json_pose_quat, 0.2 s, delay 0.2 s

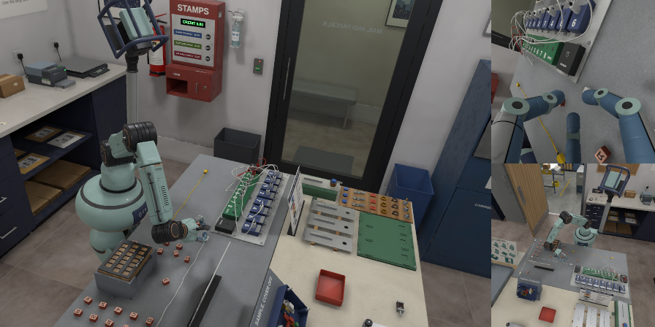R 455 -149 991, 19 80 -57, -12 -56 -82, 27, tips 0 -21 147, 19 11 147, -19 11 147. Base. Camera 882 -1197 2023, -21 82 -53, 95 29 8
{"arm": {"position": [0.455, -0.149, 0.991], "rotation": [0.460, -0.881, 0.098, -0.056], "gripper": 0.027, "thumb": [0.000, -0.021, 0.147], "index": [0.019, 0.011, 0.147], "middle": [-0.019, 0.011, 0.147]}, "base": [0.000, 0.000, 0.000]}

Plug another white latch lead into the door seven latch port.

{"arm": {"position": [0.448, -0.145, 0.926], "rotation": [0.496, -0.860, 0.104, -0.059], "thumb": [0.000, -0.021, 0.146], "middle": [-0.019, 0.012, 0.147]}}
